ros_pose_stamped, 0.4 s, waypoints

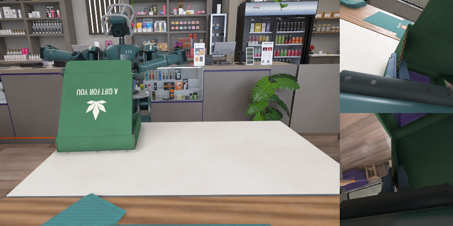R 619 -162 272, 78 -2 -63, 10 99 9, 9. L 612 161 265, 94 11 -31, 14 -99 6, 3. Base. Camera 1717 365 472, -95 -1 -30, -1 100 -2
right_pose: {position: {x: 0.6189, y: -0.1616, z: 0.2719}, orientation: {x: 0.066, y: 0.900, z: 0.021, w: 0.431}}
right_gripper: {position: 0.0091}
left_pose: {position: {x: 0.6120, y: 0.1608, z: 0.2645}, orientation: {x: -0.807, y: -0.075, z: -0.586, w: 0.014}}
left_gripper: {position: 0.0029}
base: {forward: 0.0000, left: 0.0000, turn_left: 0.000}

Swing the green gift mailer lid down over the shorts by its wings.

right_pose: {position: {x: 0.5927, y: -0.1627, z: 0.2508}, orientation: {x: 0.064, y: 0.894, z: 0.031, w: 0.443}}
right_gripper: {position: 0.0094}
left_pose: {position: {x: 0.5911, y: 0.1598, z: 0.2408}, orientation: {x: -0.774, y: -0.074, z: -0.629, w: 0.009}}
left_gripper: {position: 0.0048}
base: {forward: -0.0002, left: -0.0001, turn_left: 0.000}
